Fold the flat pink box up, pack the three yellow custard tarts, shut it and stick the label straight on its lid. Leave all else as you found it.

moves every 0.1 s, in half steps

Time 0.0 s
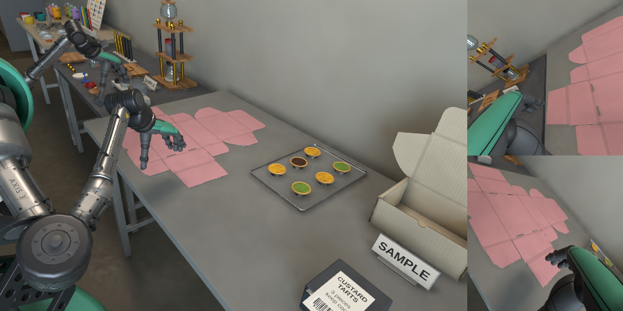C532 R452616432499600500549501587096t515488623i521606624m504606625r487607622l472604602e437594330 L396603526500600499451499413096t515512623i521394624m504394625r487393622l472396602e318603482

hold
B502502496
B508507484
B517513468
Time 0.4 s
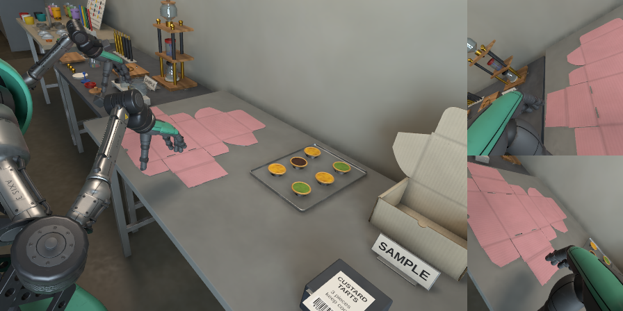C532 R453616430499600500552500586096t515488623i521606624m504606625r487607622l472604602e436594330 L400603526500600500449500414096t515512623i521394624m504394625r487393622l472396602e320603484

B526520452
B533525440
B538528430
B540530425
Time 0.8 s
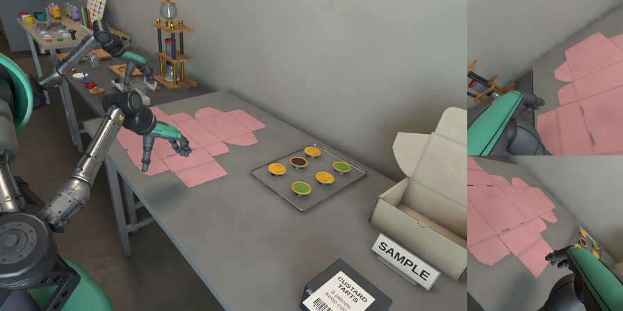C532 R457616427499600500566501575096t515488623i521606624m504606625r487607622l472604602e423594330 L421603531500600499435499424096t515512623i521394624m504394625r487393622l472396602e333603500

B541530424
B539529428
B535526435
B529522445
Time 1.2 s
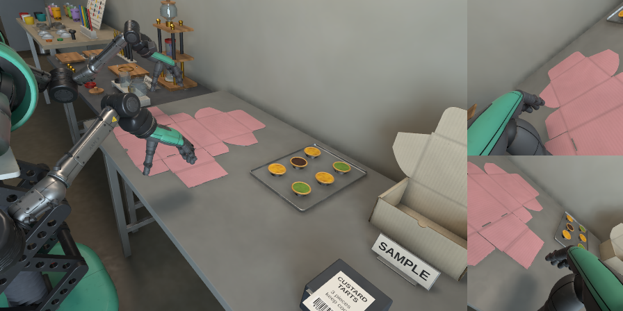C532 R460616422499600500579501561096t515488623i521606624m504606625r487607622l472604602e408594333 L445604531499600499421499439096t515512623i521394624m504394625r487393622l472396602e354603518

B522516459
B513510475
hold
hold
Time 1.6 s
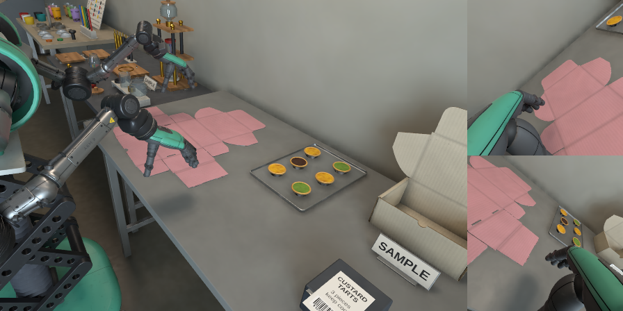C532 R461617420499600500583501556096t515488623i521606624m504606625r487607622l472604602e402594335 L453604530499600499417499444096t515512623i521394624m504394625r487393622l472396602e364603524

hold
hold
hold
R501500502
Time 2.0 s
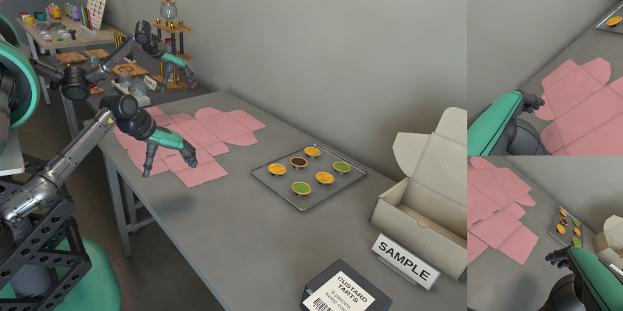C532 R461616420499600500583501556096t515488623i521606624m504606625r487607622l472604602e402594335 L453603529500600500417499444096t515512623i521394624m504394625r487393622l472396602e363603524

hold
L499498498
hold
hold
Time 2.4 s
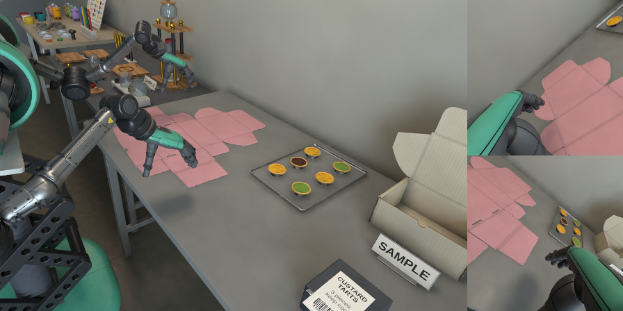C532 R461616420499600500583501556096t515488623i521606624m504606625r487607622l472604602e402594335 L453603529499600500417499444096t515512623i521394624m504394625r487393622l472396602e363603524

R508502514501498497500t500501501i500499501m500498500r500498500l500499501 L500504507502502499500t500499500i500501500m500502500r500502500l500501501
R516504530502494496500t500507501i500493501m500493500r500493500l500495503 L498510515503506498500t500493501i500507501m500507500r500507500l500505503e483502518
R530508557503488493500t500511501i500488501m500488500r500488500l500492504 L495520526506512494500t500488501i500512501m500512500r500512500l500508504e469508526
R540510576504484491500t500515501i500486501m500488500r500488500l501492504 L494528536507516493500t500485501i500514501m500512500r500512500l501508504
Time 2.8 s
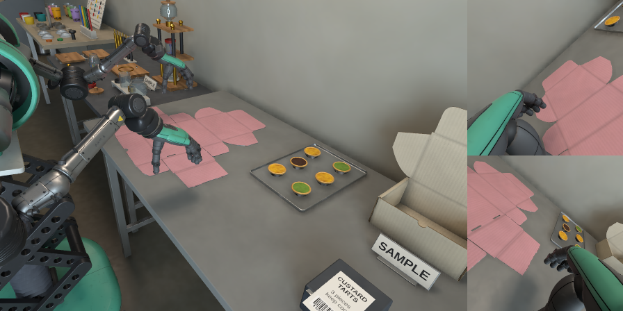C532 R465618428502600501579497561084t515497624i521595626m504597625r488597622l472598606e408591336 L452606533502600503414503448083t515502624i521405625m504403625r488403622l472402606e360604527

R544510583504484488500t500513500i500488500m500488500r500488500l501492504e589438523 L493532542507518493500t500487500i500512500m500512500r500512500l501508504
R545510578504484488500t500512500i500489500m500488500r500488500l500492503e575464534 L495530541507516493500t500488500i500511500m500512500r500512500l500508503
R546512575504484488500t500512500i500490500m500488500r500488500l500491502e556518553 L492528540509516492500t500488500i500511500m500512500r500512500l500509502
R549514583504484488500t500506500i500496500m500490500r500494500l500493501e542566573 L493532542511518491500t500494500i500505500m500506500r500506500l500507501
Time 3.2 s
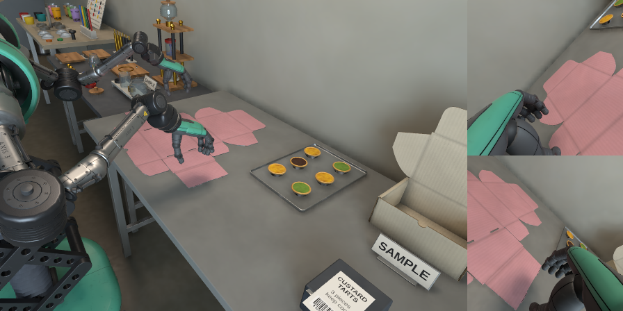C532 R475620443509599504572491569054t515513624i521581626m504582625r488582622l472587609e424584343 L451612541508599508409510459053t515487624i521419626m504418625r488418622l473413609e352607531

R550516593506482487500t500504500i500495500m500495500r500495500l500495500 L493534546511520491500t500497500i500505500m500505500r500505500l500505500
R553516599506480487500t500498500i500500499m500499500r500497500l500495500 L493536549509520492500t500502500i500501500m500501500r500503500l500505500
R553516599506480487500t500508499i500494499m500498499l500496500 L492538547509520492500t500491499i500506499m500503499r500503500l500504500
R552514597505480485500t500501500i500498500m500499500l500499500 L492536547511520491500t500499500i500501500m500502500l500501500
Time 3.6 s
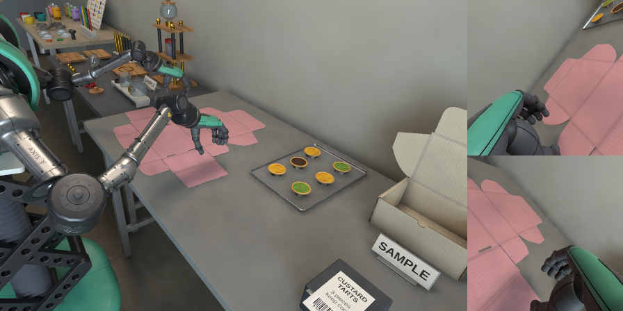C532 R486623463517598508561483578045t515517624i521577625m504578625r488578622l472581609e431598360 L450620551515598514405518474045t515483624i521424625m504421625r488422622l473419609e343609534

R552516597505480485500t500506500i500497500m500498500l500499500 L492534547511520491500t500494500i500504500m500503500l500501500
R551516595505480485500t500499500i500501500m500500501 L493536546511520491500t500502500i500499500m500501500
R549522592506482487500t500499500i500501500 L495540545509518492500i500499500
R546530582506484487500 L498546543507516493500
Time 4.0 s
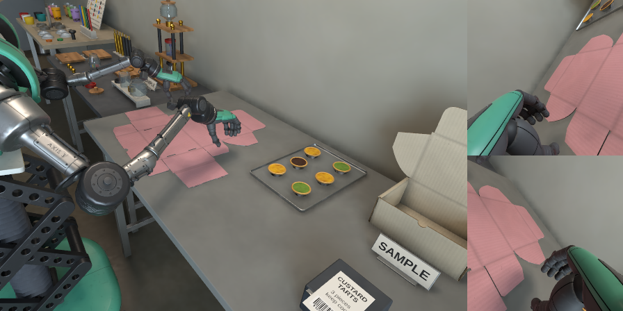C532 R497627481524596514548476584045t515517624i521577625m504577626r488578622l472580609e436602378 L449627561523596518404525488045t515483624i521423625m504423625r488422622l472420609e336609537

R540546565505488490500 L503552536506512494500
R531564539503492493500 L511562526504508495500
R520568518 L514560515
R511556507 L511548507
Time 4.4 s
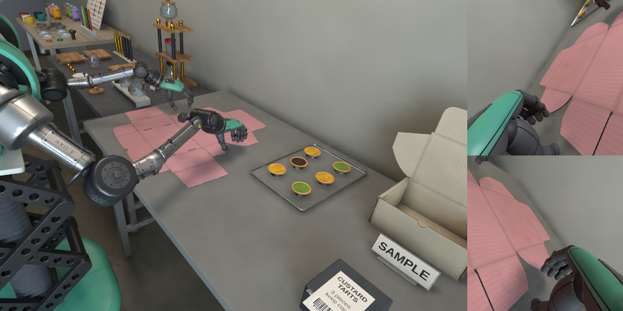C532 R503639489527595516543473586046t515517624i521577625m504577626r488578622l472580609e436605387 L451639566526595519404528493046t515484624i521423625m504423625r488422622l472420609e335610536

R504538502 L504534502
R498528501 L501526502
R498528501 L498528501
R501530502 L501530502t501502501
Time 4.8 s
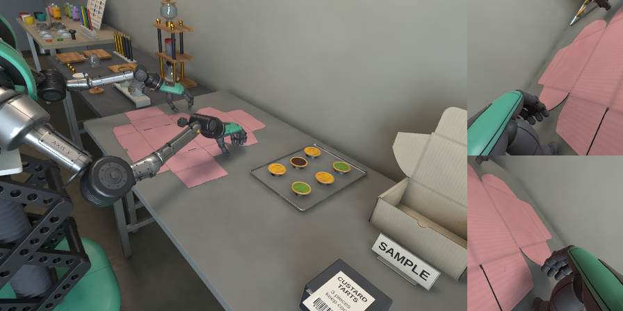C532 R502641488528594517543472586043t513519623i521577625m504577626r488578622l472580609e435606388 L451641566527594520404528493043t514481623i521423625m504423625r488422622l472420609e335611535

R504532502t503496501 L504530502
L505530504t502505502
Rt504494501
R505530504t505493502 Lt503506502
Lt503507502
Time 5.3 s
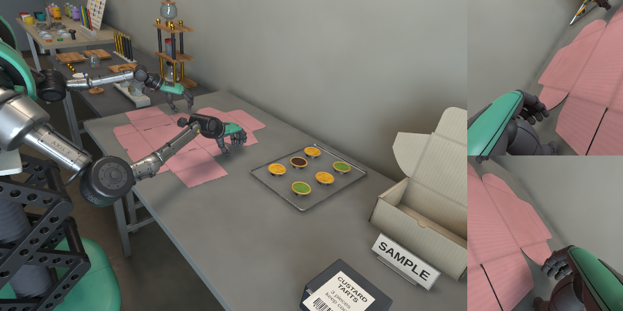C532 R502641488528595516543472586042t512520623i521577625m504577626r488578622l472580609e435606388 L451641566526594520404528493042t514480624i521423625m504423625r488422622l472420609e336611535

Rt506492502 L505530504t503508501
R506526506t506492502 L508526505t503508501
R505522509t507491502 L510520505t504509501
R502514515 L514512503
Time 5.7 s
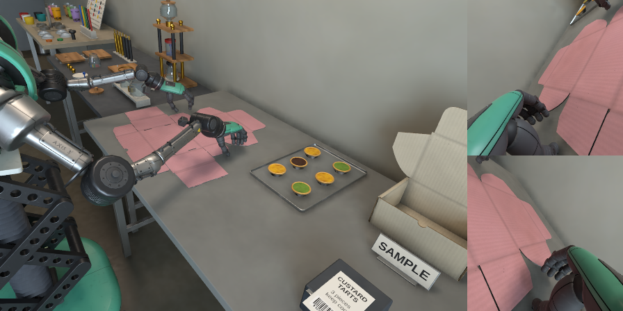C532 R503641489528595516543473586045t513517625i521577625m504577626r488578622l472580609e436606389 L452640566526595520404528493045t515483624i521423625m504423625r488422622l472420609e336610535

R498508520t507493501 L516504499t503507501
R494506525 L518504491
R488506526t509498500 L517504485
R488508522 L513506483t504499500
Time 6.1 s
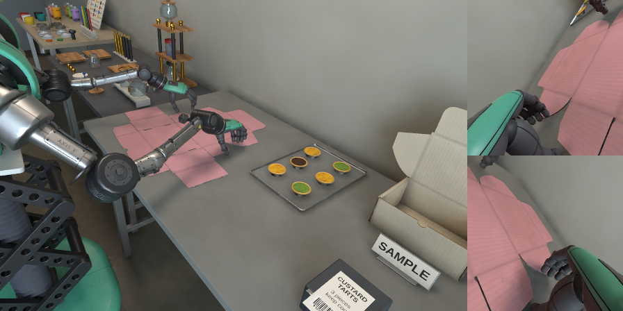C532 R502640493528595516543473586052t514511625i521577625m504577626r488578622l472580609e436606392 L455640565525595519404527493052t514490625i521423625m504423625r488422622l472420609e339610535

R491506515t507501500 L509504485t504497500
R494502509t506502500 L505500490t504496500
R494492506t505503500 L503490493t503496500
R493478507t505505499 L504474495t503495500
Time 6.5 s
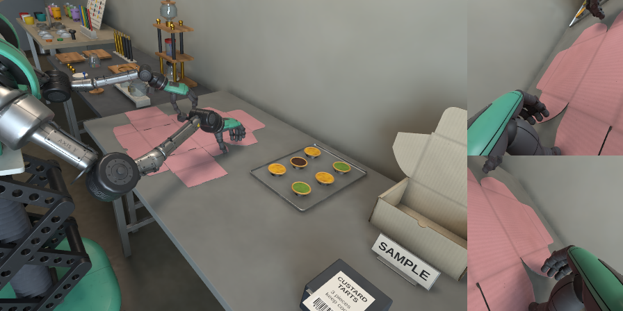C532 R501640494528595516543473586051t516511625i521577625m504577626r488578622l472580609e436606393 L456640563526595519404527493051t515489625i521423625m504423625r488422622l472420609e339611534

R492460510 L506458491
R488452515t505507499 L507452484t505493499
R486452520t505507500 L511452479
R482456525t504508500 L515456474t506493499
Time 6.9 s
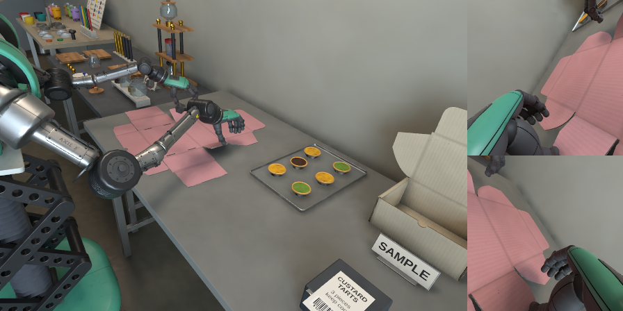C532 R500632496528595516543473586050t516512624i521577625m504577626r488578622l472580609e437604394 L457631561526595520404528494049t513487624i521423625m504423625r488422622l472420609e341609535

R482462528t505508500 L517462473t507493499
R484474524t504508499 L514474477t507493500
R489482516 L512482485
R498488501t504507499 L502488499
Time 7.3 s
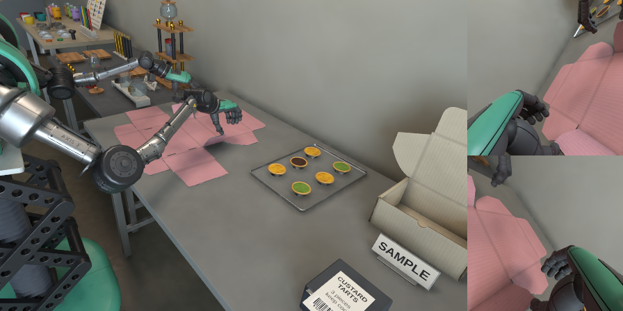C532 R497626500528595516543473586044t517518624i521577625m504577626r488578622l472580609e438603397 L459625558526595519404528494044t517482624i521423625m504423625r488422622l472420609e344608535

R509490485t501502500 L491492515500500500500t502498500
R522504468t497497501 L476504534t497503500
R526524458t496495501 L471526541t496504500
R524554462 L474554537t496503500
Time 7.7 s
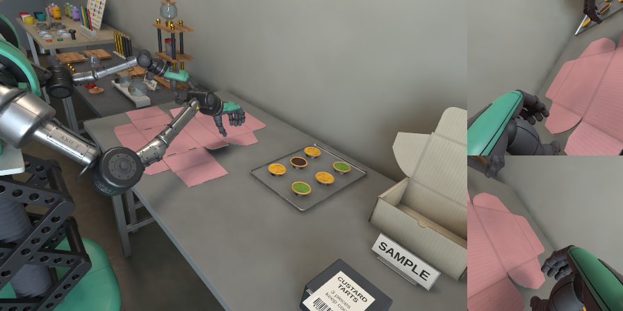C532 R501627495528595516543473586044t517518624i521577625m504577626r488578622l472580609e438603393 L456626563526595519404528494044t517482624i521423625m504423625r488422622l472420609e341608537

R517570473 L482570525
R509566488 L493566511t499501500
R502544496 L499544503
R498520501 L501520497
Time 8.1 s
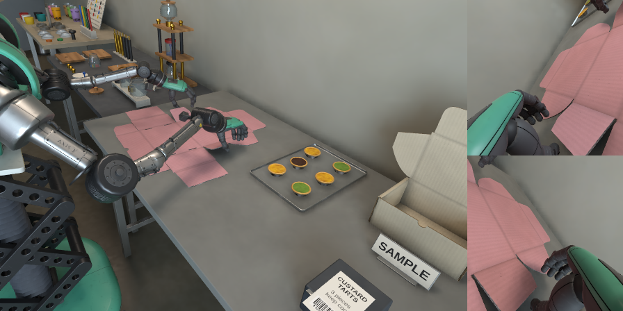C532 R503639492527595516543473586046t515517625i521577625m504577626r488578622l472580609e436606391 L454638566526595519404528494046t515483624i521423625m504423625r488422622l472420609e338610535

hold
hold
hold
L500500500
R498500504 L502500499
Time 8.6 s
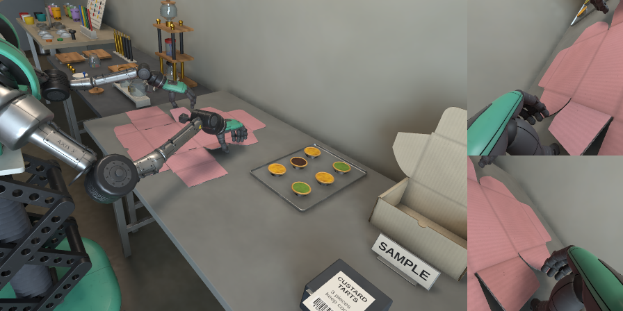C532 R503640492528595516543473586046t515517625i521577625m504577626r488578622l472580609e436606391 L454639566526595519404528494046t515484624i521423625m504423625r488422622l472420609e338610535

R493498511 L506498494
R489490521 L513490487
R484478531 L518478480
R478468537 L523466472
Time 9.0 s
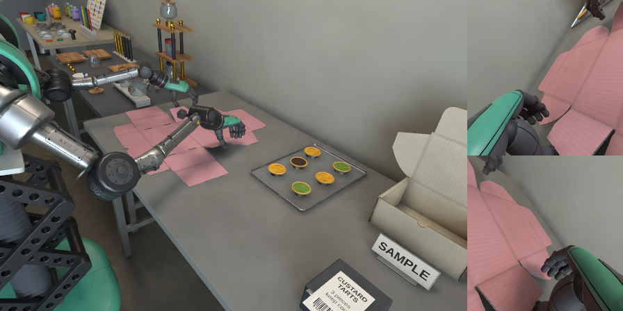C532 R501637496528595516543473586047t513515624i521577625m504577626r488578622l472580609e436606393 L457636563526595519404528494047t514484624i521423625m504423625r488422622l472420609e340610534

R474462542 L525460464
R471466544502500503500 L528464457496502500500
R470472547505498509500t504502500 L529472456490504499500t502499500
R470486547507496515500 L530484458483504499500t503498500
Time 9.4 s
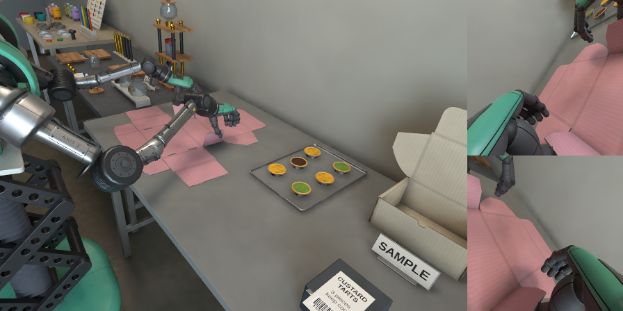C532 R496630503525595518543472586047t512515624i521577625m504577626r488578622l472580609e436605399 L461630556526595516404528494047t513485624i521423625m504423625r488422622l472420609e345609533

R473494545510494520500t505502500 L531494460478506499500
R472506546512494519500t503502500 L530506458480506498500t503498501
R469520549508496514500 L533518454487504498500
R468534548 L530534453493502500500
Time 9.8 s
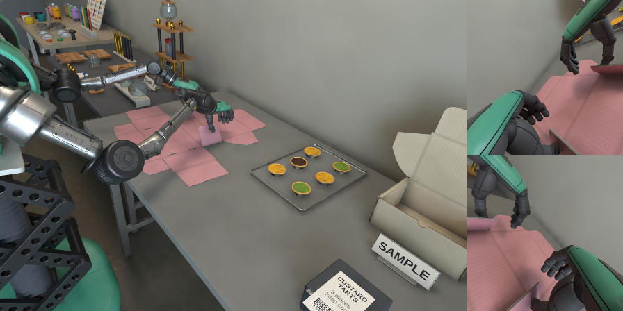C532 R489632515513596524543473586046t516517624i521577625m504577626r488578622l472580609e435605406 L469632546527596503404527494045t515483625i521423625m504423625r488422622l472420609e351608530

R475542539 L525542461497500499500
R484536524 L516536476
L507518489t502500500
R505490492 L495490508
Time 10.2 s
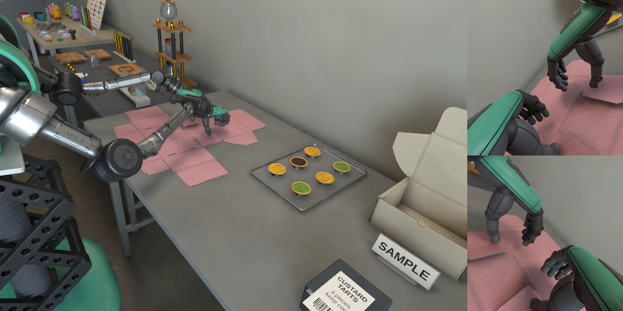C532 R486638519513596524543473586045t516517624i521577625m504577626r488578622l472580609e433607410 L472637541527596502404527494045t516483625i521423625m504423625r488422622l472420609e353609526

R516464476 L484464524t501500499
R528446457t500499500e526482465 L471448544
R537442442t499499500 L462444556
R537452442t498499500 L460454557t499501500
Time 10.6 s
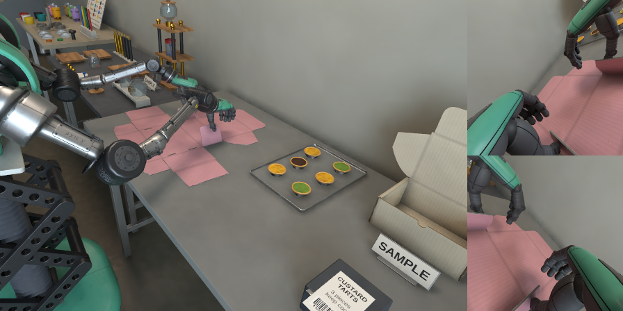C532 R492628510513596524543472586045t516517624i521577625m504577626r488578622l472580609e437604404 L466627550528596502404528494045t517483624i521423625m504423625r488422622l472420609e350608531

R530468453 L470468547
R518484472 L482484528t499501500
R509494488 L493494511t499500500
L498498504
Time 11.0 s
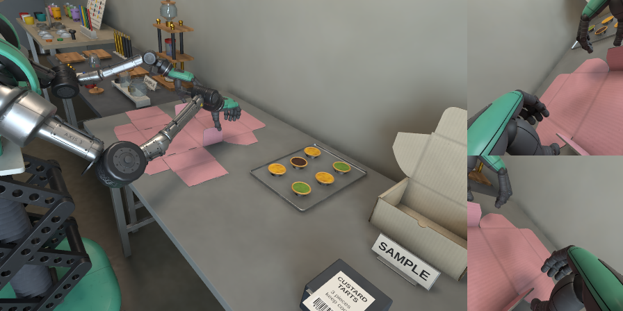C532 R495625505513596524543472586046t515517624i521577625m504577626r488578622l472580609e439602400 L462624555528596502404528494046t515484624i521423625m504423625r488422622l472420609e347606535

hold
hold
hold
R502502485 L486502508
R505506466499500498500 L469506519
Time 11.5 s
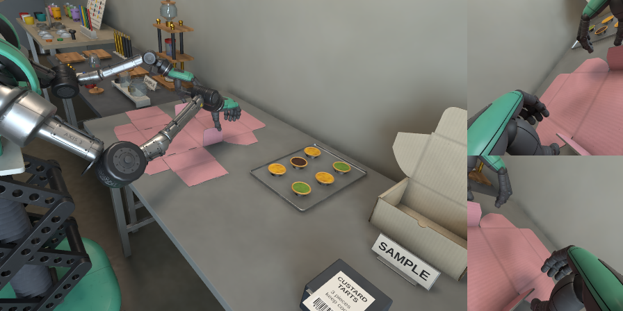C532 R495625504513596524543473586046t515517624i521577625m504577626r488578622l472580609e439603399 L462624556528596502404528494046t515484624i521423625m504423625r488422622l472420609e346606535

R510512435498500497500 L444512535503498501500
R513514414497502495500 L425516546506498501500
R516518396497502495500 L410520555507498500500
R517520393497500495500 L406522558507498500500
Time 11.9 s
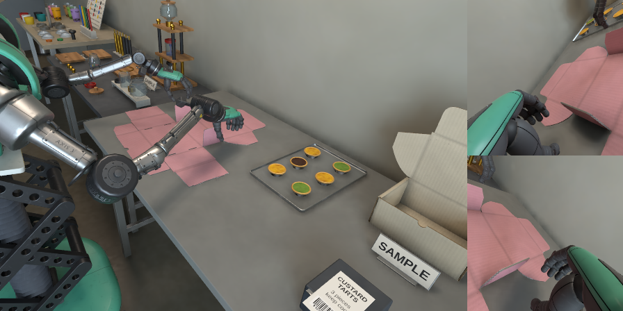C532 R498628488516596523543473586046t515517624i521577625m504577626r488578622l472580609e437604385 L448628565527596506404528494046t515484624i521423625m504423625r488422622l472420609e334609538

R518520392497500495500 L406524560506498501500
R520520394497502495500 L408524561506498501500
R522526402498502497500 L419526559
R521532416498500497500 L431528552503500501500
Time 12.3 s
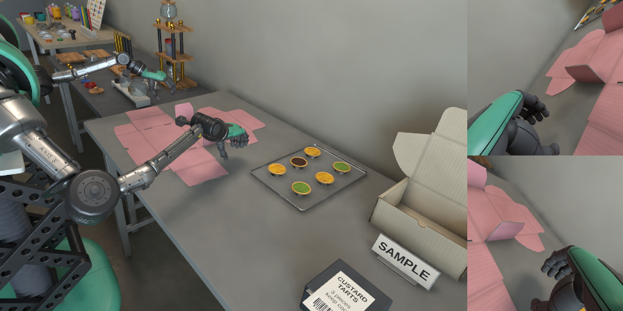C532 R502633467519596521543472586046t515517624i521577625m504577626r488578622l472580609e433601368 L429632577527596510404528494046t515484624i521423625m504423625r488422622l472420609e317608541

R518534445 L455530537
R513532471 L478530521
R505530492 L497530507
R501526502 L503526498
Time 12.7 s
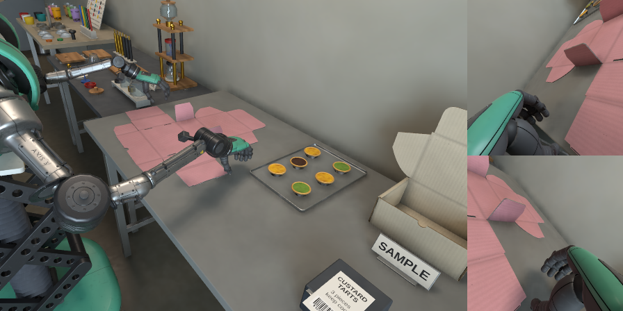C532 R505639459520596521542472586046t515517624i521577625m504577626r488578622l472580609e431601364 L423638582527596510404528494046t515484624i521423625m504423625r488422622l472420609e313608540

R497518507 L506518494
R498512504 L502512496
hold
L502508499
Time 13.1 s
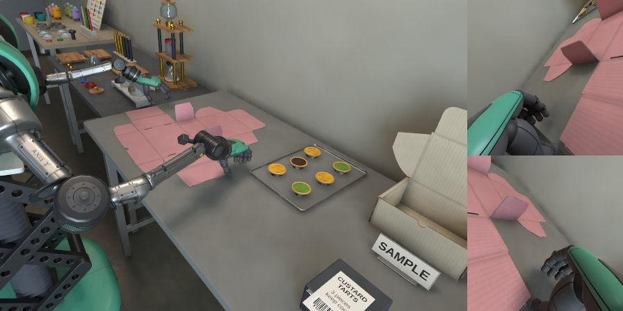C532 R504641460520596521542472586045t514517624i521577625m504577626r488578622l472580609e431602365 L424640581527596510404528494045t514483624i521423625m504423625r488422622l472420609e313609540

hold
Rt502498500 Lt501501501
Lt502501501
Rt502498501
R501506502t503498501 L503506501t502502500
R499506503t503497501 L502504499
R499504503 L503502498
R498504504 Lt503502501
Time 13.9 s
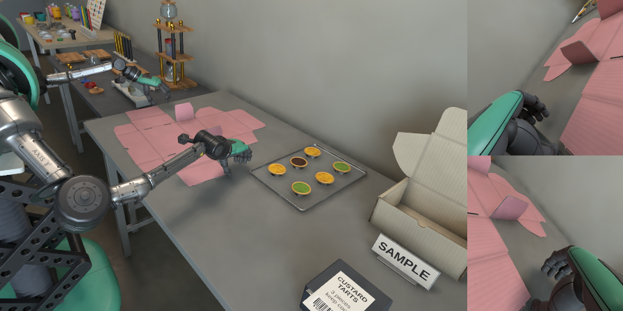C532 R504641460520596521542473586046t514517624i521577625m504577626r488578622l472580609e431602365 L424640581527596510404527494046t514484624i521423625m504423625r488422622l472420609e314609540

R496502505 L504502495
R492502510t504498500 L505502492
R491504515 L509504488
R489504516 L509504488t503500500
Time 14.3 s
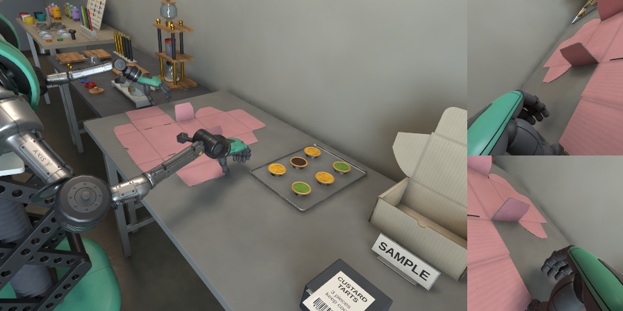C532 R503641461520596521542473586047t515515624i521577625m504577626r488578622l472580609e431602366 L425640580527596510404527494047t514485625i521423625m504423625r488422622l472420609e314609540

R491504515 L509504488
R493500511t503500501 L506500491
R495492508 L505492492
R495478508 L505478492t504499500
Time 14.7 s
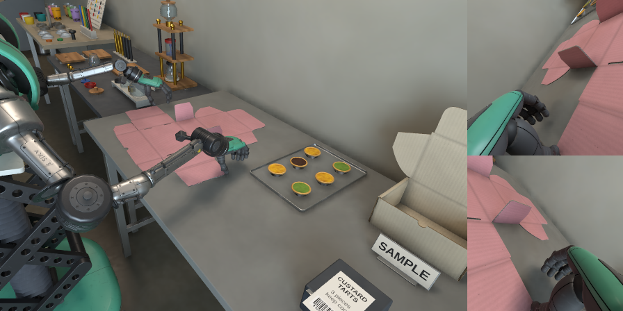C532 R502641463520596520542473587050t513513625i521577625m504577626r488578622l472580609e431603366 L426640579526596510404527494049t513486625i521423625m504423625r488422622l472420609e314609539

R495460508t505504500 L505460492
R490448511 L507448489t505496499
R487444517t506507499 L510444482t506494499
R484448524t507508499 L516448476t507493499
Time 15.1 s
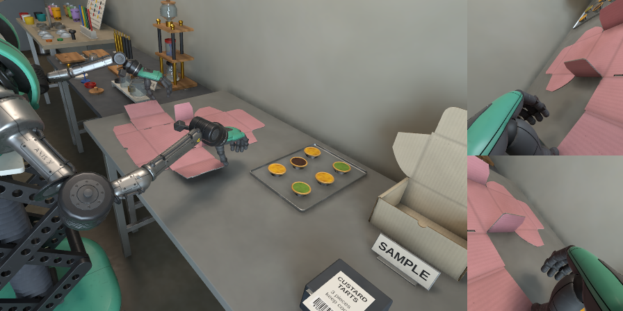C532 R501632465520596520542473587051t512512625i521577625m504577626r488578622l472580609e433601366 L427631577527596511404527494050t512488624i521423625m504423625r488422622l472420609e315608541

R480452529t509508499 L520454471t508492500
R480464529t509509500 L520464471t509492500
R484474524t509509500 L516474476t509491500
R492484514t509509500 L509482488
